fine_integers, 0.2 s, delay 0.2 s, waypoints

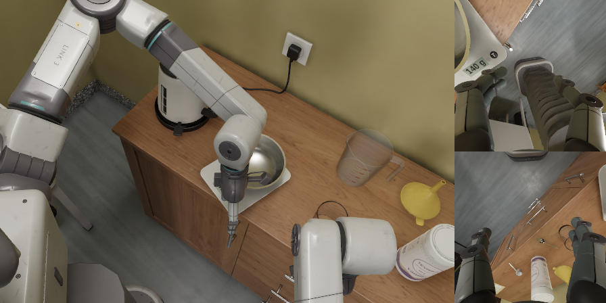R 584 10 222, 0 0 -100, 0 100 0, 126, tips 0 -75 146, 12 74 147, -12 74 147. L 454 214 127, -3 -26 -97, -14 -96 26, 78, tips 0 48 146, 12 -45 146, -12 -48 147. Camera 329 -102 972, 15 49 -86, 98 -18 7
58364,1001,22243,-2,-31392,35,12610,0,-7488,14559,1151,7363,14674,-1152,7363,14674,45353,21405,12690,28732,-2134,-218,7781,0,4823,14640,1152,-4494,14642,-1152,-4842,14686

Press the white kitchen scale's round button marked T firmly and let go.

58398,1046,22202,0,-31398,23,12610,0,-7487,14560,1152,7360,14675,-1152,7360,14675,42250,22895,19619,28726,-2133,-300,12610,0,7400,14615,1152,-7193,14719,-1152,-7406,14687
